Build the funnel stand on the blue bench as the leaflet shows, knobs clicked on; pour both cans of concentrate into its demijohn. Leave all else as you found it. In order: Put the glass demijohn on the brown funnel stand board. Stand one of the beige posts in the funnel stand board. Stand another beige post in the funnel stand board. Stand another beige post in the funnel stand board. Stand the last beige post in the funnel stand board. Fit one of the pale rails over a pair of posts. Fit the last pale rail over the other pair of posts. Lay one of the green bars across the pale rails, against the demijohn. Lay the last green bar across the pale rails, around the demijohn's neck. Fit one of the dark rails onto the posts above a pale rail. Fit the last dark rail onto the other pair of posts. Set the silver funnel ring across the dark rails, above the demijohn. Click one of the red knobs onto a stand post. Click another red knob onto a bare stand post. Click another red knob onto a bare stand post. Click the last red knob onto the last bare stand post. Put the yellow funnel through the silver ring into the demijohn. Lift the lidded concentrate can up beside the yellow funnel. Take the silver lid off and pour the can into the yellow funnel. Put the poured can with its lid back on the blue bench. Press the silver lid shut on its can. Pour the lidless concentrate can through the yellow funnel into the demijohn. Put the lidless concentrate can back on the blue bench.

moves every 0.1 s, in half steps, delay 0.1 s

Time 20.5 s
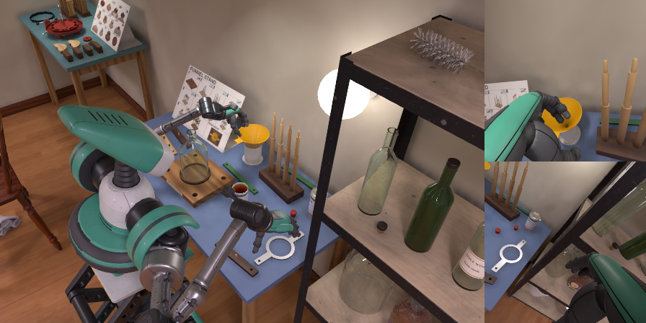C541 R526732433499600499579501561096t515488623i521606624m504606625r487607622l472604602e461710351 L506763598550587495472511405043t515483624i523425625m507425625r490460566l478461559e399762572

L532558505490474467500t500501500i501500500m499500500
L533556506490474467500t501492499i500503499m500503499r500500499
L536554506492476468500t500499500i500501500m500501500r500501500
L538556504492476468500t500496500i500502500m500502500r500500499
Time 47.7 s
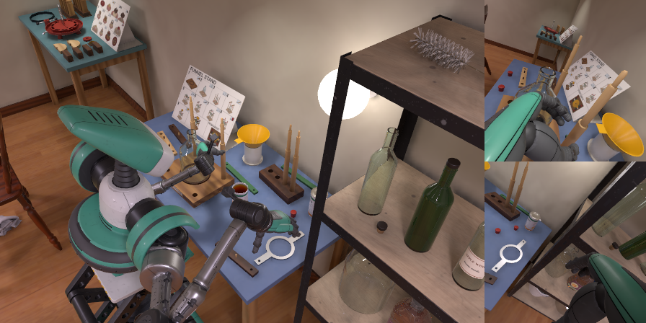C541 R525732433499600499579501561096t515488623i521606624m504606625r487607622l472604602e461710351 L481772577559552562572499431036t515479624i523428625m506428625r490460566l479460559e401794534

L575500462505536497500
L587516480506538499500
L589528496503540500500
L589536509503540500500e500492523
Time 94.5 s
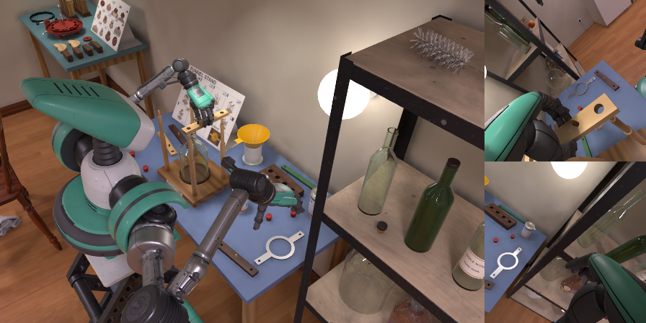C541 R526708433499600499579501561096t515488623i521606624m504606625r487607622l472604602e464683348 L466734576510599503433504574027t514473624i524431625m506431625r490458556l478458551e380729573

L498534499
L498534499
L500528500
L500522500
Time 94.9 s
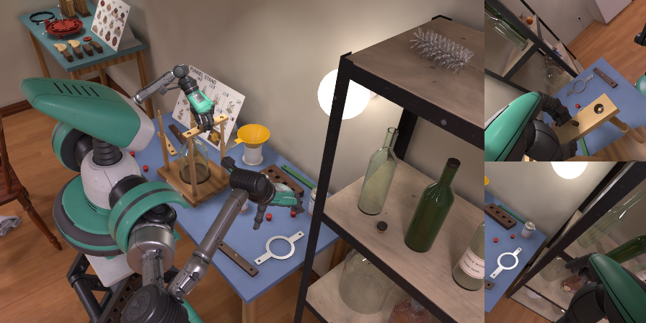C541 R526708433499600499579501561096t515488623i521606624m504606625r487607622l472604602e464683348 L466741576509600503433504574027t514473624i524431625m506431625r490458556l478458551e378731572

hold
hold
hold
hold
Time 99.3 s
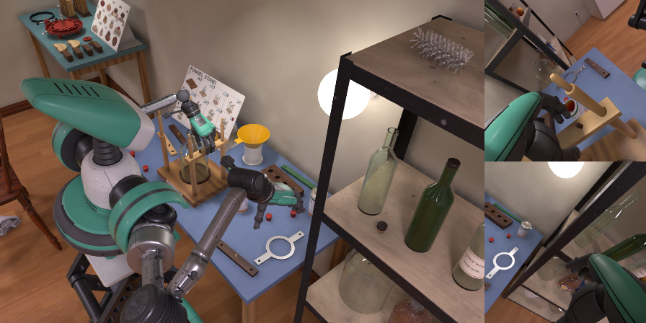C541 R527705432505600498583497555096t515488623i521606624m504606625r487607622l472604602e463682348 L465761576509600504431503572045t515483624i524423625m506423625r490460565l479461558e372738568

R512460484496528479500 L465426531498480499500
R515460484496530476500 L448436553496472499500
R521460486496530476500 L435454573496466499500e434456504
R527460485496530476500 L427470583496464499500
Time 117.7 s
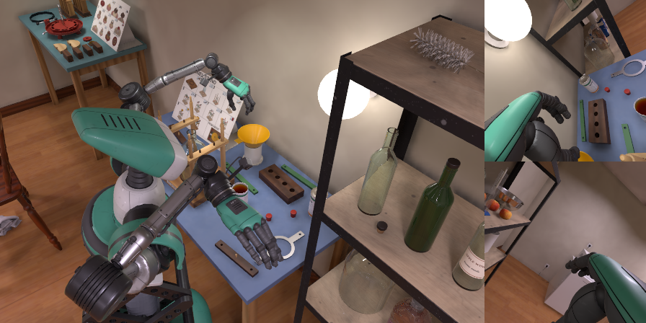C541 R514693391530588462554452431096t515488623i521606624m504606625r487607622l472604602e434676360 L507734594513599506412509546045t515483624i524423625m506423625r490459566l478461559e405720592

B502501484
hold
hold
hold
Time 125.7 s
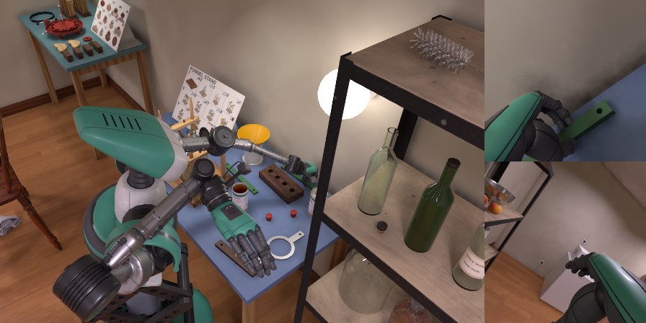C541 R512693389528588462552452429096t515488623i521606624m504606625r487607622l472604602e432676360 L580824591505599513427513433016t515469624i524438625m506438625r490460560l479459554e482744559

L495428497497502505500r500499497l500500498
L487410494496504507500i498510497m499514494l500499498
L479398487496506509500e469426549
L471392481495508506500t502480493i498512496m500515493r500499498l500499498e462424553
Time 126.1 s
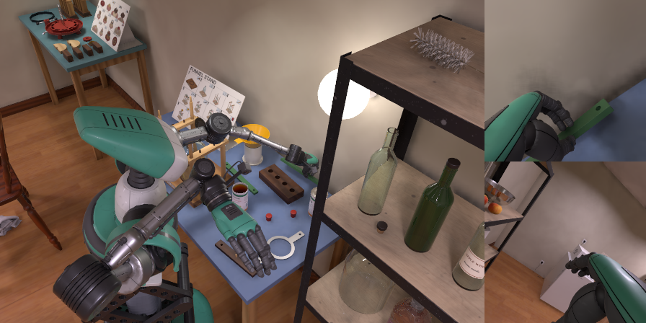C541 R512693389528588462552452429096t515488623i521606624m504606625r487607622l472604602e432676360 L577806589501599511424508435013t515466623i523439625m505438626r490459558l478458552e478732568

L466392479495510506500e455430549
L462394477497514505500e445438547
L461392476498516504500t502481493i498511496r499499499
L458394477500518500500
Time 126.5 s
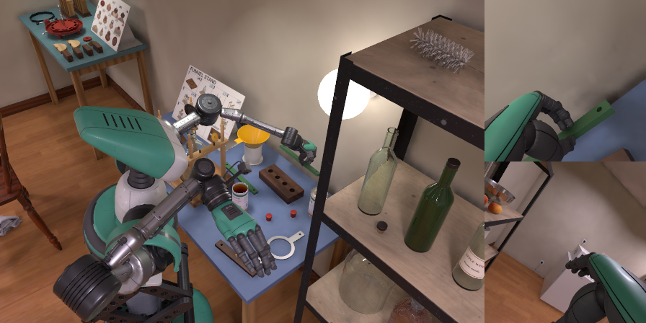C541 R512693389528588462552452429096t515488623i521606624m504606625r487607622l472604602e432676360 L569785584500600509418505443013t515466623i523440625m508438626r490458556l478458551e468719578

L457394479501520498500t502482494i499509497r499499500
L456396480504522497500t502483494r500499500
L455396482504524496500e437470529
Re501502498 L461408485504522496500
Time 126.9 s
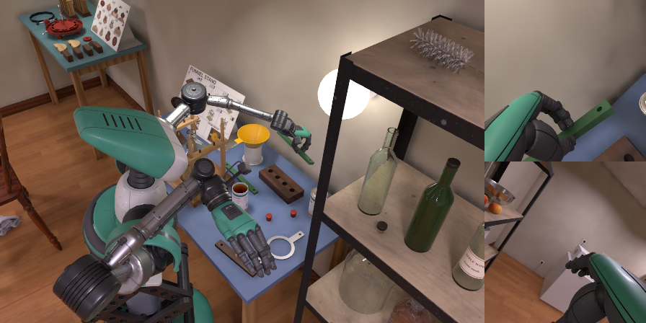C541 R512693389528588462552452429096t515488623i521606624m504606625r487607622l472604602e432676360 L562767581504599511412509454013t515466623i524440625m508438626r490457556l478458551e455713585

L468426488504518496500t501484495i499508497m498514493e456482516
L479460494504512497500
hold
L498496499
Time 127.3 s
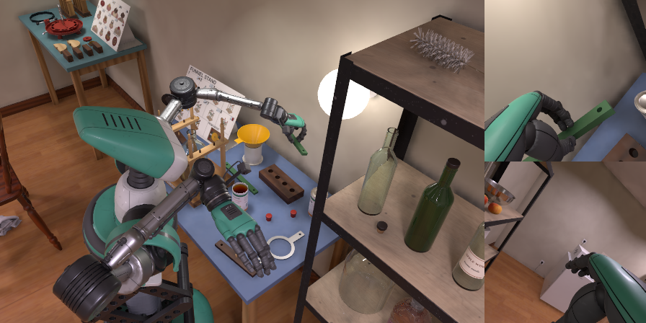C541 R512693389529588462552452429096t515488623i521606624m504606625r487607622l472604602e432676360 L557757579509599513408513463013t515467624i524440625m507438626r490457556l478458551e448711588

L500500500499500502500
hold
hold
R498498499 L500496500
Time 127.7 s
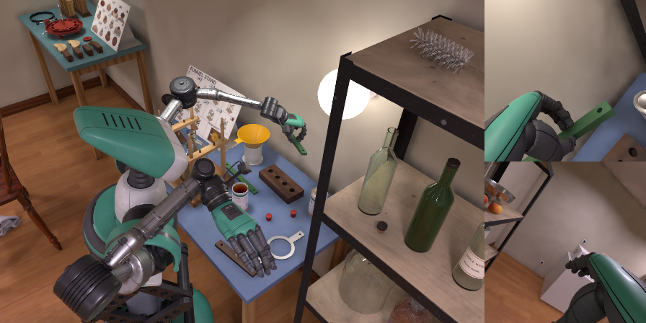C541 R512693389528588462552452429096t515488623i521606624m504606625r487607622l472604602e432676360 L557757579508599513408512463013t515467624i524440625m507438626r490457556l478458551e449711588

R498490499e491490504 L498486499e501512503
R496474500e482470509 L499470497501500498500e500516504
R494456499501500498500e477450511 L498454499e499510502
R494444499e479438512 L497442501e501496498
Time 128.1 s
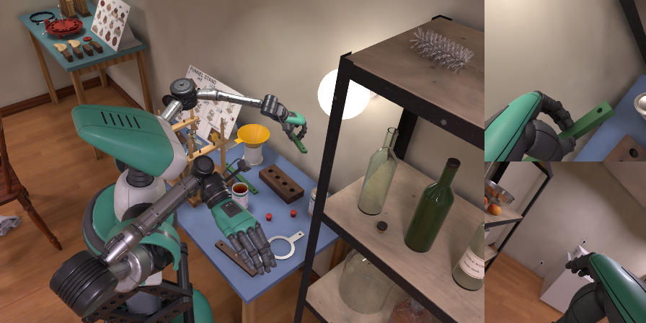C541 R512688389529588462552452429096t515488623i521606624m504606625r487607622l472604602e429671361 L557751579509599513408513463013t515467624i524440625m507438626r490457556l478458551e449713588

R496444498e482436513 L497442501e503488495
R500450500e486440511 L500450500e503484495
R502458501e488444510 L503458499t503483495i499506498e501482494
R504460500e489446508 L503462499e502482492
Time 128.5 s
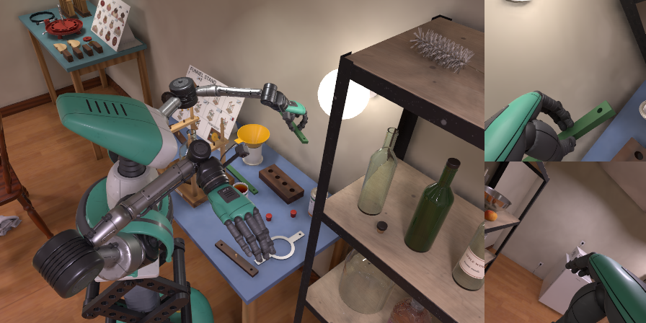C541 R511677389529588462552452429096t515488623i521606624m504606625r487607622l472604602e426659364 L557739579508599513408513463013t515467624i523440625m507438626r490457556l478458551e449710587

R503460499e492446507 L501462498e502482492
R502456501e492444507 L500458500t503484494m498515492e503486490
R500460500500500500500e492444507 L500462500e505490489
R502474501e494448508 L502476501e504498488
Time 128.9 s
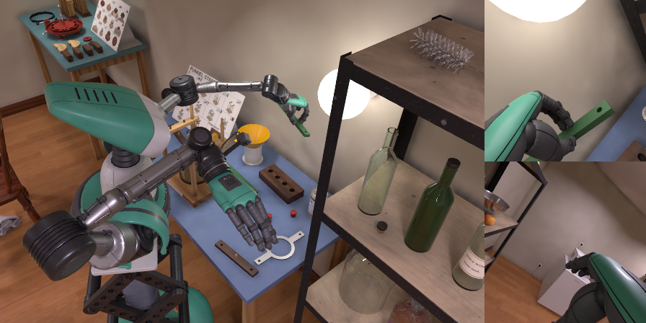C541 R512669389529588462552452429096t515488623i521606624m504606625r487607622l472604602e424648365 L557732579508599513408513463014t516468624i523440625m506438626r490457556l478458551e450707585

R504490500e497470505 Lt502483494e504512491
Lt502480493i499508497m499516492
Lt502479493i499509497
R500498500 Lm499516491
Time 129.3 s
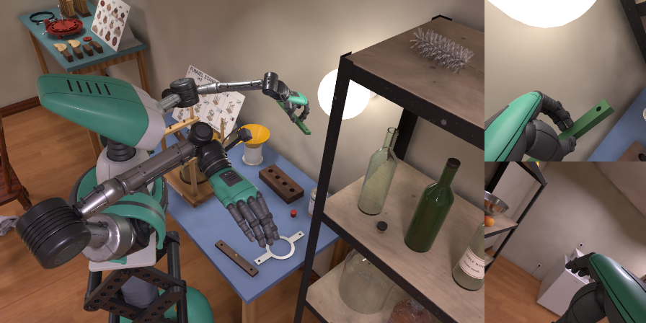C541 R512668389529588462552452429096t515488623i521606624m504606625r487607622l472604602e424644366 L557732579508599513408513463013t515467623i523440625m506438626r490457556l478458551e450709584

R498498499500500500500
hold
L498498499t503481493i499508497 B500499504
B499497515
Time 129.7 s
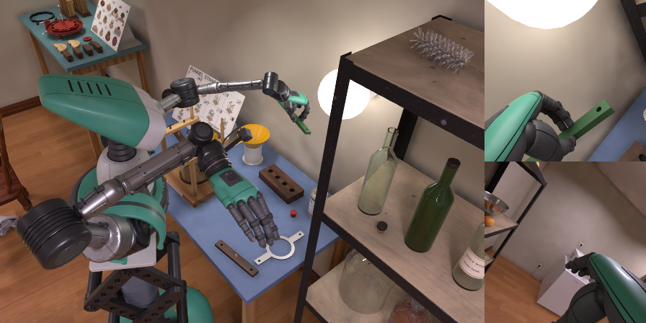C541 R512668389529588462552452429096t515488623i521606624m504606625r487607622l472604602e424644366 L557732579508599513408513463013t515467624i523440625m506438626r490457556l478458551e450709584

Lt502482494i499507498m499516492 B497494530
B496490546
R497498498 B495487559
B495485569
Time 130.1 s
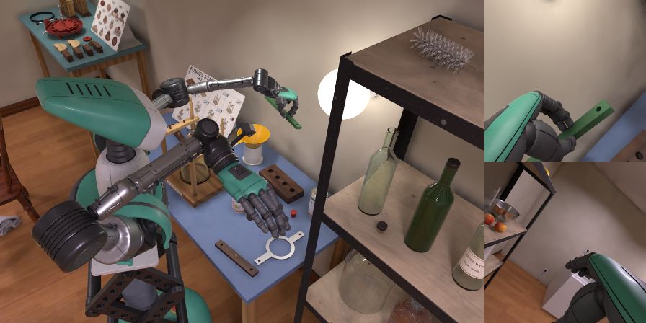C541 R520668397533588465560452436096t515488623i521606624m504606625r487607622l472604602e435644363 L542732591507599514413513452013t515467624i523440625m506438626r490457556l478458551e435709583

Lt502483495m499515492 B494484575
Lt502484495 B494483578
Li500506497 B494484576
B495485571
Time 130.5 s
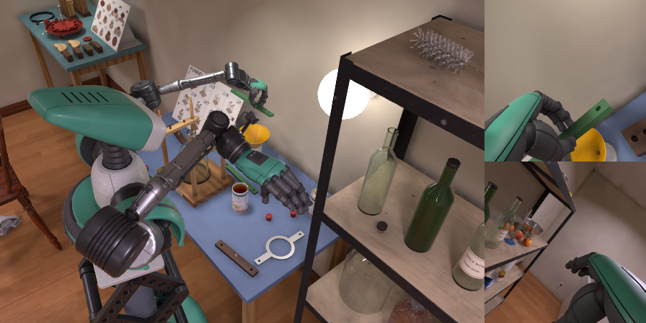C541 R532668415540588474573452452096t515488623i521606624m504606625r487607622l472604602e455644362 L508732609503599515427513433014t515468624i524440625m505438626r490457556l478458551e409709577

Lm501514493 B495487563
Lt501482494i499507498m501515492 B496489552
Lt502480493i498508498 B497492537
Lm499517491 B498495521
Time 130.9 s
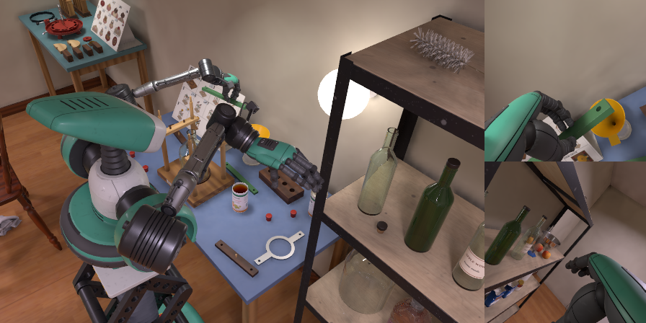C541 R537668426543588480579452462096t515488623i521606624m504606625r487607622l472604602e469644364 L487732615501599516436513424014t515468624i524440625m507438626r490457556l478458551e391709570

hold
Lt501481493m499516491
hold
Lt501483494i499506498
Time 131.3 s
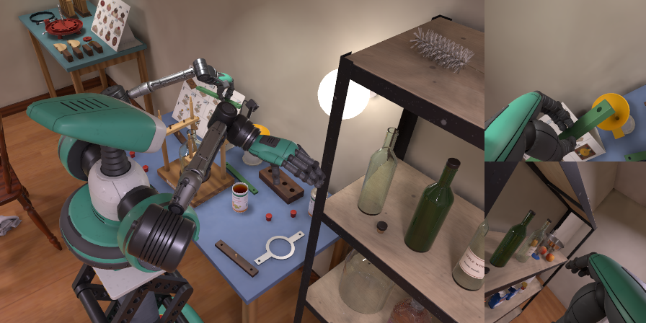C541 R537668427543588480579452463096t515488623i521606624m504606625r487607622l472604602e470644364 L486732615501599516437513424013t515468624i523441625m507438626r490457556l478458551e390709569

hold
hold
L483492485500502500500i500505498
L463486472500504500500
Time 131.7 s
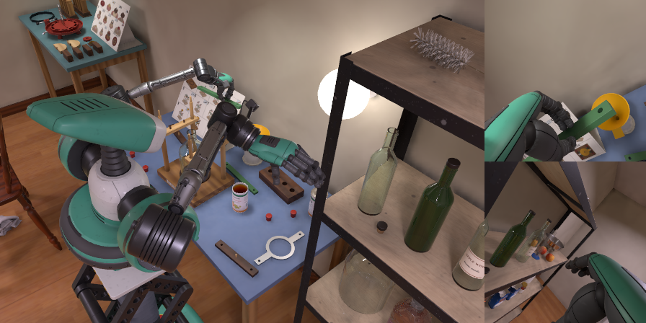C541 R537668427543588480579452462096t515488623i521606624m504606625r487607622l472604602e470644364 L486731614501599516436513424014t515468624i523441625m508438626r490457556l478458551e389709569

L438480453500508500500
L423482439500510500500
L415490427501510502500
L415502423500510503500
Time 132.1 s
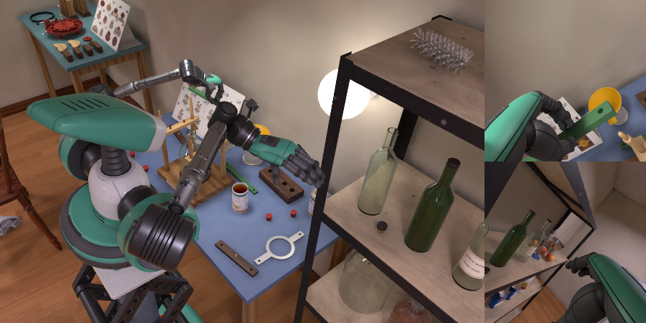C541 R537668427543588480579452462096t515488623i521606624m504606625r487607622l472604602e470644364 L469728601502599517431514429014t515468624i524441625m508438626r490457556l478458551e372706567

L417516424498510501500
L422528427497510502500
L431540436497508502500
L443550447497506502500t502482494i499504499m497517491
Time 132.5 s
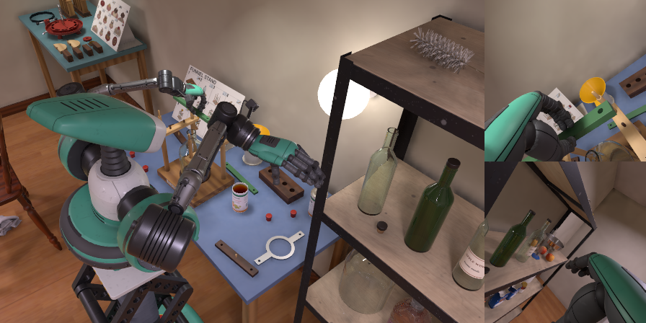C541 R537668427543588480579452462096t515488623i521606624m504606625r487607622l472604602e470644364 L455735587502599517427513433014t515468624i524441625m508438626r490457556l478458551e352701559

L463560465498504501500
L483568483498504501500
L495570493
L499568498i499506497m501515491
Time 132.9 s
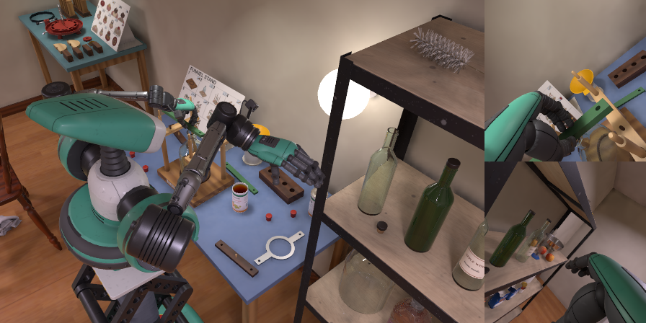C541 R537668427543588480579452462096t515488623i521606624m504606625r487607622l472604602e470644364 L451747584502599516426512434014t515468624i524440625m505438626r490457556l478458551e346698555

L500560500
L500550500
L499530498t501480493i499507498m499518490
Lt501479492
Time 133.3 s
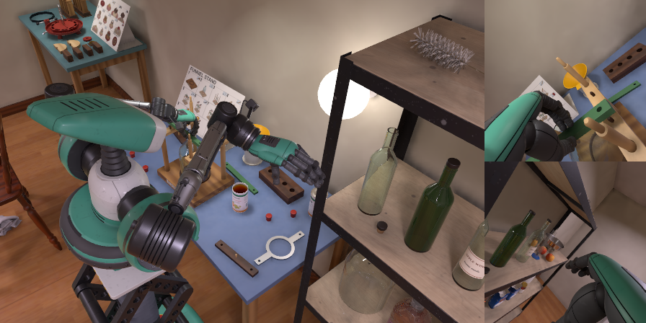C541 R537668427543588480579452462096t515488623i521606624m504606625r487607622l472604602e470644364 L451757584502599516426512434014t516468624i524441624m508438626r490457556l478458551e347699556

hold
Lm497519489
Li499505498
Lt502480493
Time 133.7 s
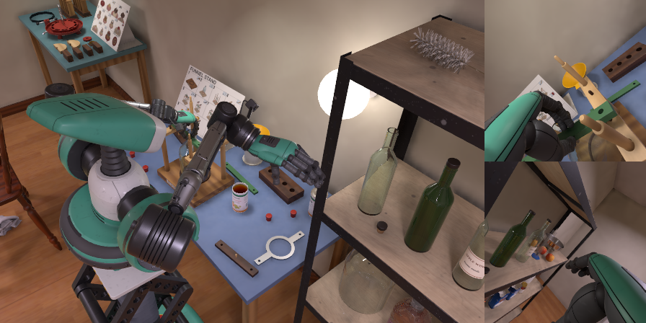C541 R537668427543588480579452462096t515488623i521606624m504606625r487607622l472604602e470644364 L451757584502599516426512434013t515468624i524441624m508437626r490457556l478458551e347699556

hold
L498498501
hold
hold
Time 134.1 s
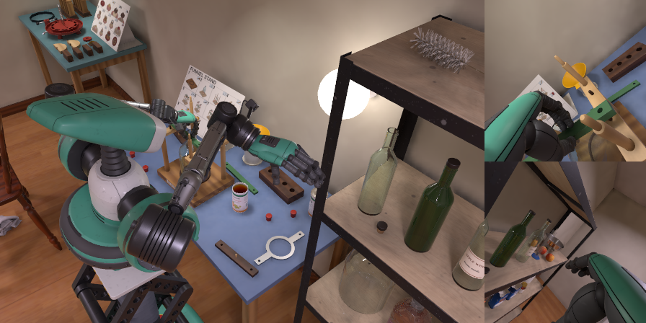C541 R537668427543588480579452462096t515488623i521606624m504606625r487607622l472604602e470644364 L451757584502599516426512434014t515468624i524441624m508437626r490457556l478458551e347699555

hold
L499502498505498497500
L498502497507498493500
L498502497509498491500
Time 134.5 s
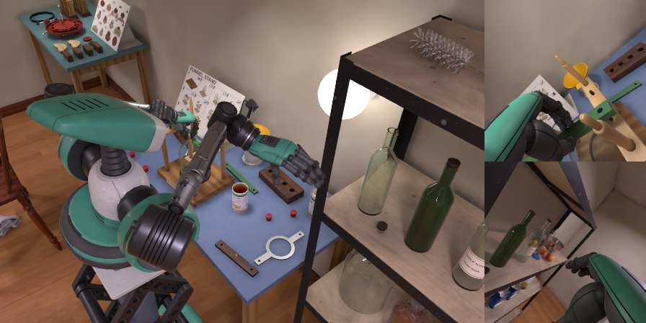C541 R537668427543588480579452462096t515488623i521606624m504606625r487607622l472604602e470644364 L451757584504598518427515434014t515468624i524441624m508438626r490457556l478458551e346699555

L496502498510496490500
L496502498510496490500
L498502497510496490500
L498502497510498490500
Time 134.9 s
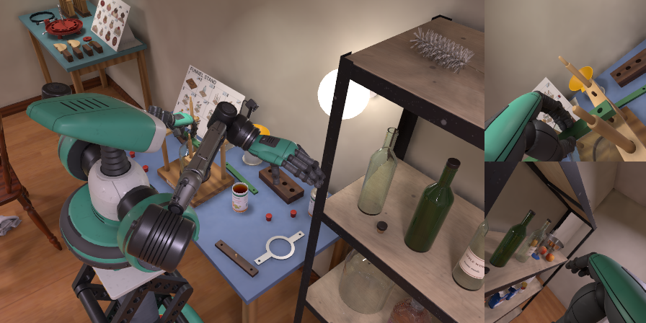C541 R537668427543588480579452462096t515488623i521606624m504606625r487607622l472604602e470644364 L451758584511596526430526433014t515468624i524441624m508438626r490457556l478458551e345698554

L497504495510496490500
L497504495510496490500
L498502497509496491500
L499506498507498493500
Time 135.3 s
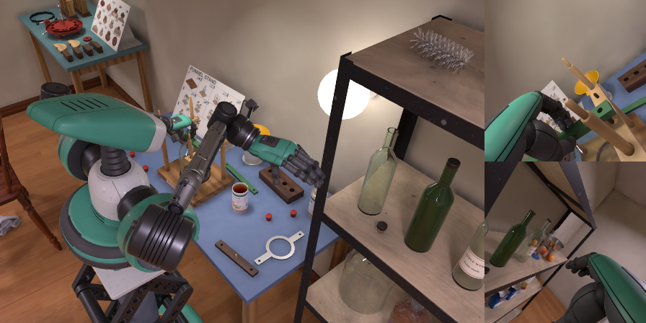C541 R537668427543588480579452462096t515488623i521606624m504606625r487607622l472604602e470644364 L450758583515593532433534434014t515468624i524441624m508438626r490457556l478458551e344697553

L499508498
L499506498503500498500
hold
hold
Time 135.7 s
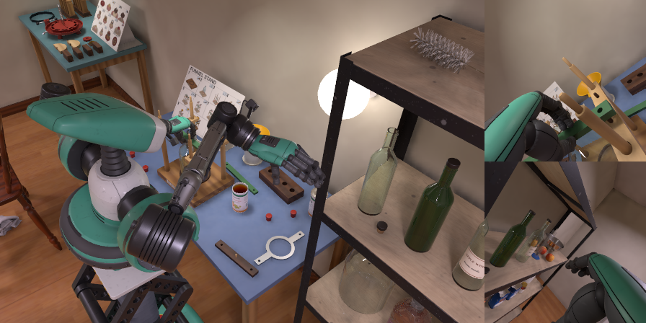C541 R537668427543588480579452462096t515488623i521606624m504606625r487607622l472604602e470644364 L450760583517592535434537434014t515468624i524441624m508438626r490457556l478458551e344697553

Lt503480493i500505499
hold
L500502500
L500506500502500499500
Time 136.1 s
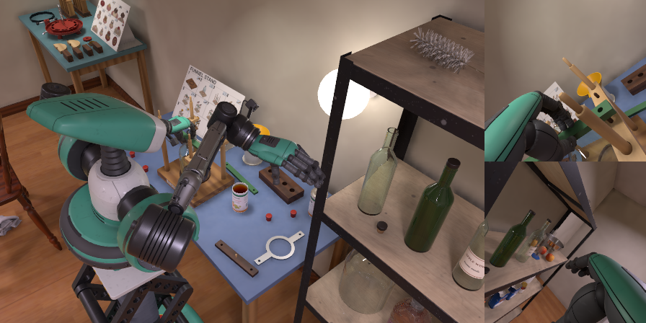C541 R537668427543588480579452462096t515488623i521606624m504606625r487607622l472604602e470644364 L450760583517592535434537434014t516468624i524441625m508438626r490457556l478458551e344697553

L500510500t501481494i499504499
L500510500t501482494i499503499m498518490
L500510500
L500510500
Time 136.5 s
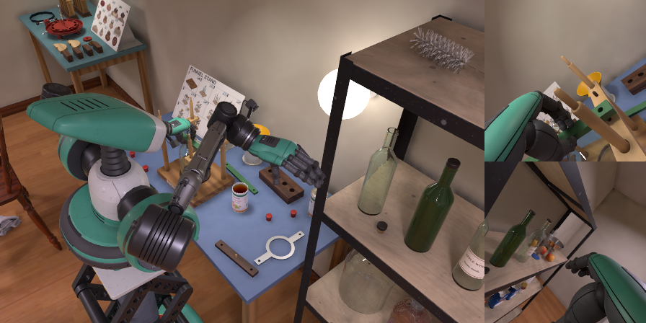C541 R537668427543588480579452462096t515488623i521606624m504606625r487607622l472604602e470644364 L450762583518592535435538435014t516468624i524441625m508438626r490457556l478458551e344698553

L500510500t501483494
L500510500i500502499
L500510500
L500510500
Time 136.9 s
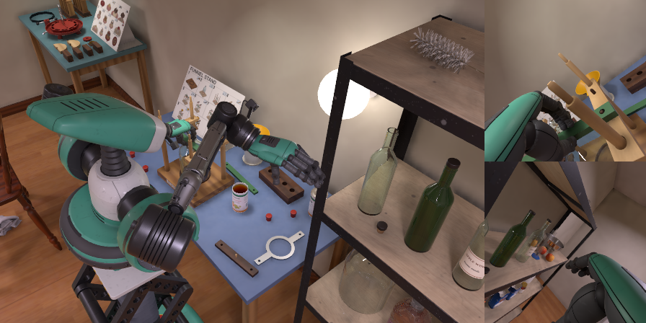C541 R537668427543588480579452462096t515488623i521606624m504606625r487607622l472604602e470644364 L450764583518592536435538435014t516468624i524441625m509438626r490457556l478458551e345699554

L500500500t501481493i499503499
L498498501t502480493i499504499m496520489
hold
Li500505499m499519490
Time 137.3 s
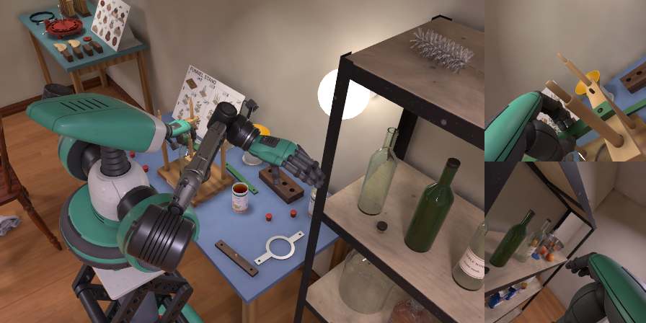C541 R537668427543588480579452462096t515488623i521606624m504606625r487607622l472604602e470644364 L450764583518592535434538435014t516468624i524438625m502440625r490457556l478458551e345699554

Li499508498m503515492
hold
Lt499481493i499505498m499517490
Lt499482494
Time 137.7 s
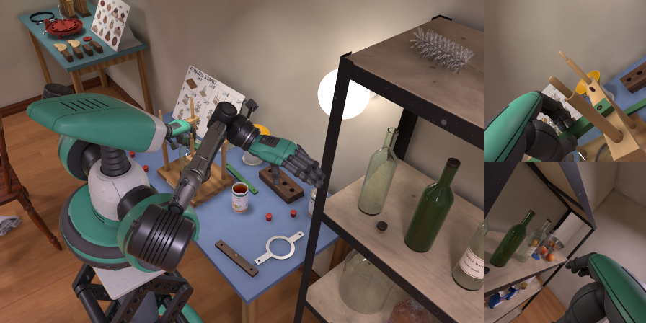C541 R537668427543588480579452462096t515488623i521606624m504606625r487607622l472604602e470644364 L450764583518592535435538435014t517468624i524440625m506438626r490457556l478458551e345699554

hold
hold
hold
hold
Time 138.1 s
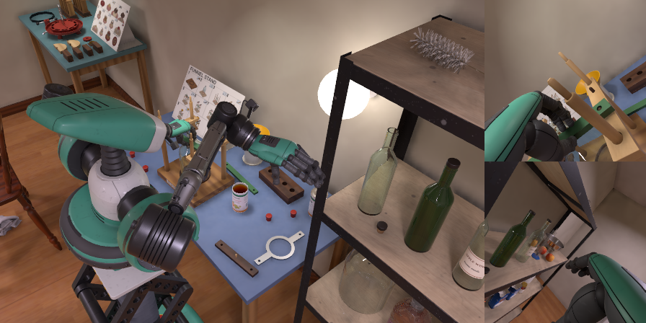C541 R537668427543588480579452462096t515488623i521606624m504606625r487607622l472604602e470644364 L450764584518592535435538435014t517468624i524440625m505439626r490457556l478458551e345699554

Lt499481494
hold
hold
hold
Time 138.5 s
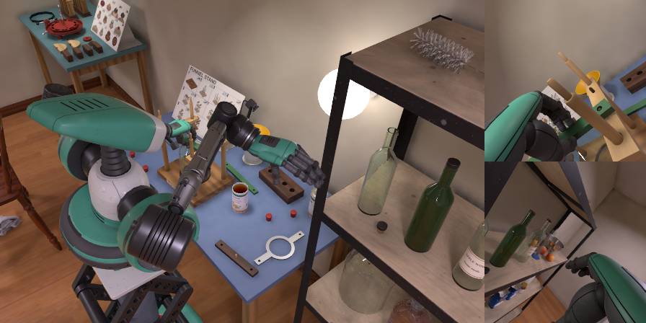C541 R537668427543588480579452462096t515488623i521606624m504606625r487607622l472604602e470644364 L450764583518592535435538435014t516468624i524440625m505439626r490457556l478458551e345699554

L497500500
L496502498500502497500t498482494i499504499m500516491
L495504496500504497500
L496506498
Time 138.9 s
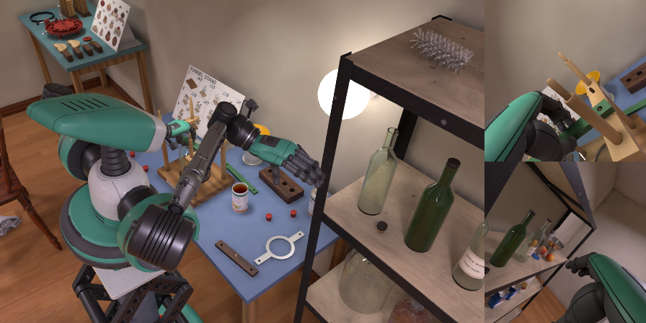C541 R537668427543588480579452462096t515488623i521606624m504606625r487607622l472604602e470644364 L449764583519592535434539435014t516468624i524440625m506438626r490457556l478458551e344698553

L499508498t499483494
hold
hold
hold
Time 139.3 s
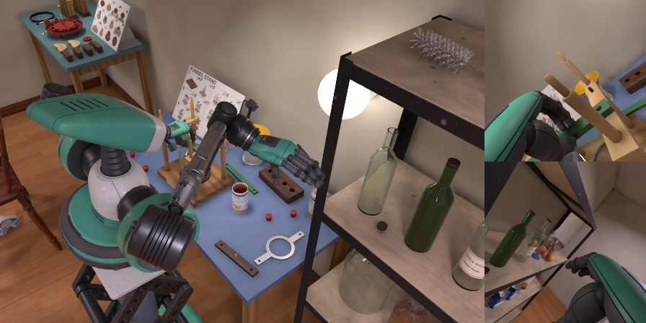C541 R537668427543588480579452462096t515488623i521606624m504606625r487607622l472604602e470644364 L449765583520591535434539436014t516468624i524440625m506438626r490457556l478458551e344698553

hold
L501500502498502501500
L502500503498508501500
L503500505500510500500
